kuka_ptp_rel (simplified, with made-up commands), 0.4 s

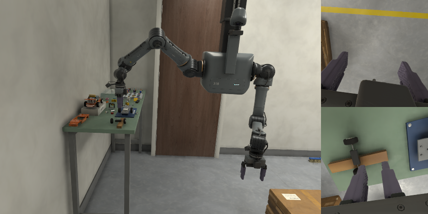R joints 133 35 99 102 47 26 33, 146 -706 964, 0 0 -100, -100 -3 0, 28. L joints 6 -2 -18 87 -3 -94 21, 451 107 683, 0 0 -100, 0 -100 0, 94. Torso joints 387. Base. Camera 1533 -353 1325, -97 -6 -25, -7 100 5

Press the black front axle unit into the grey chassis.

R: PTP_REL {A1 -2.84, A2 -0.65, A3 7.39, A4 -3.37, A5 -3.01, A6 0.06, A7 6.15}
L: PTP_REL {A1 -0.06, A2 0.01, A3 -0.02, A4 0.05, A5 0.01, A6 -0.01, A7 0.01}
